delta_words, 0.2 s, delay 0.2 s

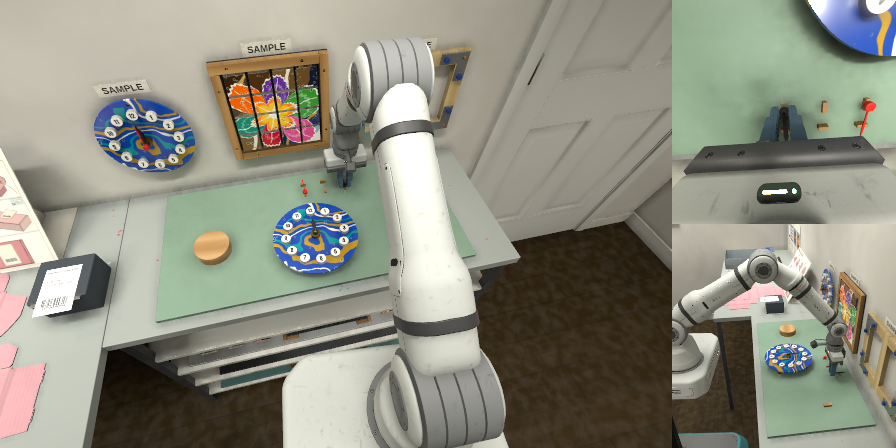R 26 713 685, 1 100 0, -97 1 -22, 13. Base. Head -7 53. Camera 748, 0 80 60, 100 0 0

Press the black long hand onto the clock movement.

R up 19 near 1 tipaway 0 close 13 B500500500 E500500
